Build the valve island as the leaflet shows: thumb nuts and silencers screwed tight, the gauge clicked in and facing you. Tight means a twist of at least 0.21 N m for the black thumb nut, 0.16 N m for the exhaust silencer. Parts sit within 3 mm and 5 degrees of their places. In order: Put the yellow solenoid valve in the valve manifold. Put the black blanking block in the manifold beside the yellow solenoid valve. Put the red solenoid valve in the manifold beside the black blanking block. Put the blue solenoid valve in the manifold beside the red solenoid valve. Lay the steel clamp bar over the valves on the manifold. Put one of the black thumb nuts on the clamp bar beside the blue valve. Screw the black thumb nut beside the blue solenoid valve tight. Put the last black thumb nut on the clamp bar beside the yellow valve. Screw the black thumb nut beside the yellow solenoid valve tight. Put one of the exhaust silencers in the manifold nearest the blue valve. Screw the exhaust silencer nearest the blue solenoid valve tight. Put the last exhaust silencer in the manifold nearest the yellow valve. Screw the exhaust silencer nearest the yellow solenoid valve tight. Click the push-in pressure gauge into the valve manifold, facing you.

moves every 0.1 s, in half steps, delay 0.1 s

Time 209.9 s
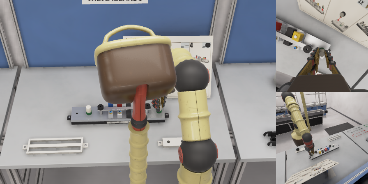C545 R527825552501600500595500532021e541700464

R503496497500622500500
R501496498500622500500
R501496498500622500500
R501496498500622500500
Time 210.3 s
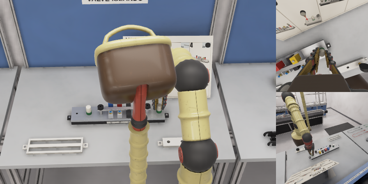C545 R527825552501600500586499448021e541700465

R501496498500622500500
R501496498500622500500
R501496498500622500500
R503496500500622500500
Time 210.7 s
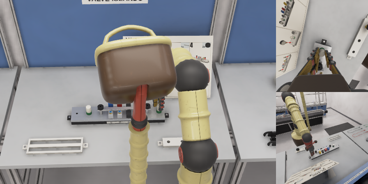C545 R527825552500600499516499401021e541700465

R503496500500622500500
R503496500500616500500
R503496500502576501500
R503496500502532501500
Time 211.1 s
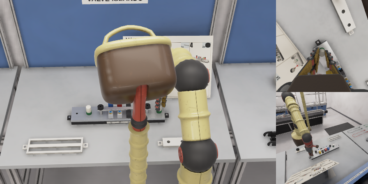C545 R527825552500600500445500416021e541700465

hold
hold
R503496500500502500515
R503496500500500500507
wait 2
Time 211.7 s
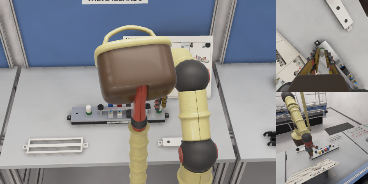C545 R527825552499600500443499418021e541700465

hold
hold
R501498496
hold
